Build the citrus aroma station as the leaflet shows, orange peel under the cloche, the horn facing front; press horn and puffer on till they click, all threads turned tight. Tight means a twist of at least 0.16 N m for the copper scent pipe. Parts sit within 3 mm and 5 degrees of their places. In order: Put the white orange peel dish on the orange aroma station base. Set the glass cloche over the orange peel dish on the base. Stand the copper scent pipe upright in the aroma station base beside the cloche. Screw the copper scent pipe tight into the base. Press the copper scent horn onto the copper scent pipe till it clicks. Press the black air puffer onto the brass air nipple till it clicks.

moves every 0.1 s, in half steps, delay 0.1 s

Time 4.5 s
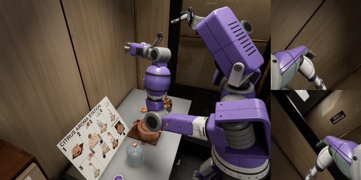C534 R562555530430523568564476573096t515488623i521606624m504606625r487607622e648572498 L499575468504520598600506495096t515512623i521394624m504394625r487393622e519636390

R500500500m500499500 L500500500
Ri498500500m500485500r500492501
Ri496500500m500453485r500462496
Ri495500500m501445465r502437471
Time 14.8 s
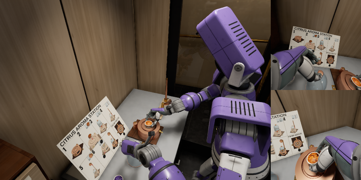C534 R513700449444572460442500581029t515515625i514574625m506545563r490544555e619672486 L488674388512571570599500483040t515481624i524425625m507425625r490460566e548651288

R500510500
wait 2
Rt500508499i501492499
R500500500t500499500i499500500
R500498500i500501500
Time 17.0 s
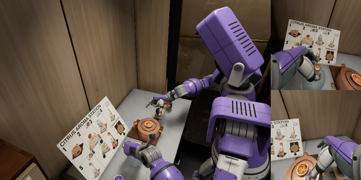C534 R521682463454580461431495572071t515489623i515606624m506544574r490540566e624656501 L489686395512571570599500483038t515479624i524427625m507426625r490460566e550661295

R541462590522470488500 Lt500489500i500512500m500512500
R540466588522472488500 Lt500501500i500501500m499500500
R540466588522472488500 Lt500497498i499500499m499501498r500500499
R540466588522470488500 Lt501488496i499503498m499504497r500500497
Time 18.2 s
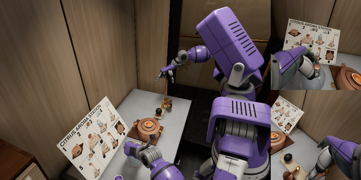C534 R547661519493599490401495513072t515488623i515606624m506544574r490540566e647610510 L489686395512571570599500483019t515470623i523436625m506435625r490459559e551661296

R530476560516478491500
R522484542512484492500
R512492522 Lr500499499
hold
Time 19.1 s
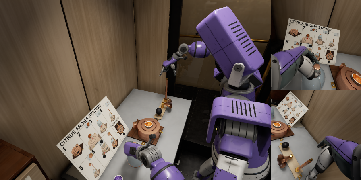C534 R553657531500600500400500499072t515488623i516605624m506543575r490540566e647610510 L489686395512571570599500483019t515470624i523436625m506435625r490458556e551661296

Ri507501500m499541546
Rm501555536
Rm502544517
Rm501527502
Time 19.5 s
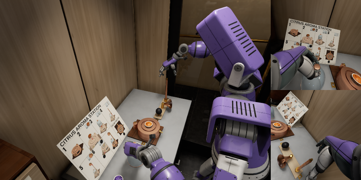C534 R553657531500600500400500499095t515488623i523606624m505589625r490540566e647610510 L489686395512571570599500483019t515470624i523436625m506435625r490458556e551661296

hold
hold
hold
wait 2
Rt500511502i501489502m500494501 L500482503
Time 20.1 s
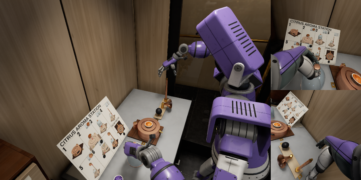C534 R553657531500600499400500499096t515488623i523606624m506606625r490540566e647610510 L489686395512571570599500483019t515470624i523436625m506435625r490458556e551661296

Rt500516501i501484501m500488500 L503460506500502500500
Rt500515501i500485501m500488500 L504430510500504500500
Rt500511500i500489500m500489500 L505412514500506500500
Rt500511500i500489500m500488500 L509402522500508500500
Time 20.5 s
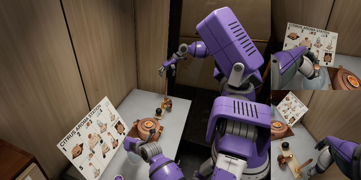C534 R553657531500600500400500499073t515504624i524590625m506594625r490540566e647610510 L490676397513571570598500482019t515470624i523436625m506435625r490458556e548660295

Rt500506500i500495500m500488500 L514406533500508500500
Rt500505500i500495500m501495500 L524420554500508500500t503485495m500509496r500499500
Rt500499500i500499500 L530440572500508500500
Rt500504500i500497500m500499500 L537466585500508500500
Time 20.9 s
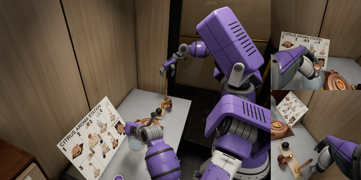C534 R553657531500600500400500500056t515511624i524582625m506583625r490540566e647610510 L493660403516571569597500477019t515470624i523436625m506435625r490457556e537657301

Rt500501500i500499500m500497500 L541484593500508500500
Rt500504500i500497500 L543496598501508499500
Rt501511499i499494500m500494499r500500498 L541500595503506500500
Rt500499500i500501500m500499500r500499500 L537504585501506501500
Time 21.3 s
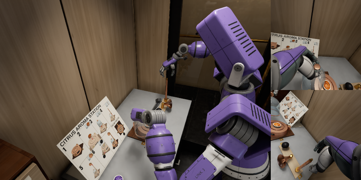C534 R553657531500600500400500500050t515514624i524579625m506581625r490540566e647610510 L502656425521571568596500471019t516470624i523436625m507436624r490457556e528663320

R500500500t500497500r500500501 L535506574
Rr500500501 L529508565500504500500
Ri500501500m500501500 L526512555500504500500
L519514545500504500500
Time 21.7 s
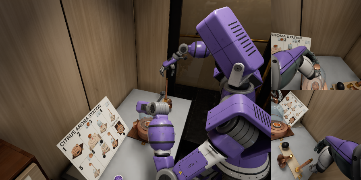C534 R553657532500600500400500500051t515514624i524580625m506580625r490540566e647610510 L509658440523571567595500468019t516470624i523436625m507436624r490457556e526668337

L515514535
L510508520
hold
hold
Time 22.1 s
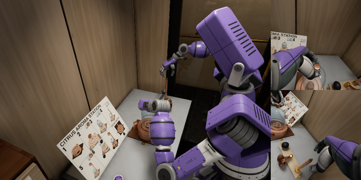C534 R553657532500600499400500499051t515514624i524580625m506580625r490540566e647610510 L511660447523571567594500467019t516470624i523436625m507436624r490457556e527670344

hold
hold
L500512500
L497524500e506504486
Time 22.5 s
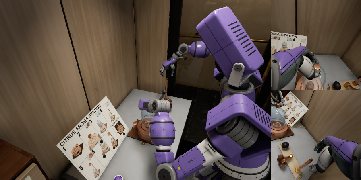C534 R553657531500600499400500499051t515514624i524580625m506580625r490540566e647610510 L511660446523571567594500467019t516470624i523436625m507436624r490457556e528670344

L497532500
L499528499500500503500
L499524499
L500518500
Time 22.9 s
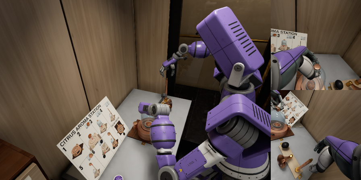C534 R553657531500600500400500500051t515514624i524580625m506580625r490540566e647610510 L511666446523571567594501467019t516470624i523436625m507436624r490457556e530671341

L500514500t501485496m499508497
L500514500
hold
hold
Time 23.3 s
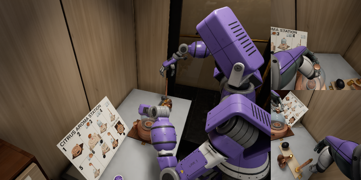C534 R553657532500600499400500500051t515514624i524580625m506580625r490540566e647610510 L511670446523571566594501467019t516470624i523436625m506436624r490457556e531672340

hold
Lt500492498i500503499m500504499
Lt500500499i500501500m500501500
Lt500501500i500499500m500499500
Lt500501500i500498500m500498500
L500498500t500501500i500497500m500497500
L500496500t500502500i500497500m500497500
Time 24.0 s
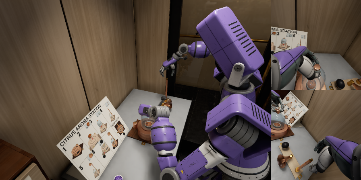C534 R553657531500600499400500499051t515514624i524580625m506580625r490540566e647610510 L511670446523571566594501467023t516473624i524435625m506434625r490457556e531672340

Lt500507500i500494500m500494500r500502504
Lr500501505
Li500496500r500501505
Lr500501505
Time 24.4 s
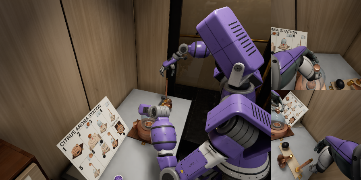C534 R553657531500600499400500499051t515514624i524580625m506580625r490540566e647610510 L511669446523571566594501467034t516478624i524429625m506429625r490458559e531672340

R500502500t500503500i500497500m500497500 L500498497t500503500i500496500m500497500r500501504
R499514501t500509500i500492500m500492500 L499484493t500504500i500496500m500496500r500501504
R499528501501498501500t500502500i500499500m500499500 L495468483
R497540500t500507499i500497499m500498499r500500499 L490456466
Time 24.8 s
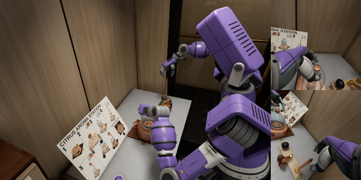C534 R553658532500600500400500500045t515517624i524577625m506577625r490540566e647610510 L511668446523571566594501467041t515481624i524425625m506425625r490459565e531672340

R497542500t500503500i500496500m500496500r500500501 L487458444
R499540499501500499500m500495500r500500501 L488490424
R500536500t500503500i500496500m500496500 L490522412e522484393
R501530499i500499500m500499500r500500499 L492542410
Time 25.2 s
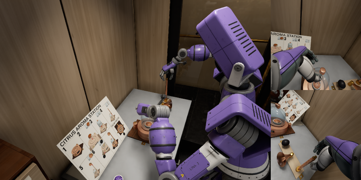C534 R552666532500600500400500499035t515522624i524572625m506572625r490540567e646611510 L509661435522571567594501467044t515483624i524424625m506424625r490460566e529668331

R500524500t500508498i500497499m500497499r500500497 L492544410501502499500
R500516500t500503500i500496500m500496500r500500499 L490548409
Rt500502500m500496500r500500501 L490546409
Rt500501501i500497501m500496501 L492546413499500499500
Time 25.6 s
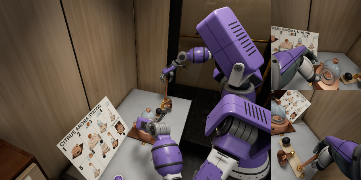C534 R552671532500600500400500499026t515528623i524569625m506569625r490540565e646613510 L507670416523571567594501466044t515483624i524424625m506424625r490460566e538663307

Ri500496500m500496500 L493542420
Rt500503500i500495500m500495500 L493532439
Rt500503500i500494500m500495500 L495522456
Rt499503500i500495500m500495500 L497512479
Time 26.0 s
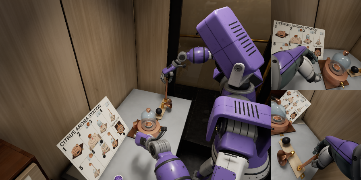C534 R552671532500600501400500499020t516529624i524564625m506564625r490540566e646612510 L506678400524571566594500466044t515483624i524424625m506424625r490460566e546651290

Rt499503500i500495500m500495500 L499504493
Rt500503500i500494500m500495500
Rt500504500i500495500m500495500
Rt500499500i500495500m500495500
